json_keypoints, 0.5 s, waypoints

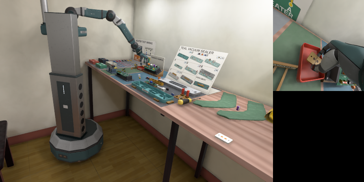R 360 -640 54, 1 -3 -100, 42 -91 3, 23, tips 15 20 124, 15 71 125, 7 45 63. Base. Camera -1391 -914 428, 92 18 -36, 21 -98 6
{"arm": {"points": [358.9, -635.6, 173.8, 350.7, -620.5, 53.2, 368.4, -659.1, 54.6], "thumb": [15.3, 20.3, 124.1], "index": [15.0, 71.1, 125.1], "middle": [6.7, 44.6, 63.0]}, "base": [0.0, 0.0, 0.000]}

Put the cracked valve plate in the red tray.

{"arm": {"points": [360.4, -639.9, 141.5, 353.8, -628.1, 21.5, 365.0, -652.7, 21.5], "thumb": [16.1, 30.9, 122.3], "index": [16.3, 60.6, 123.1], "middle": [6.8, 44.7, 63.0]}}
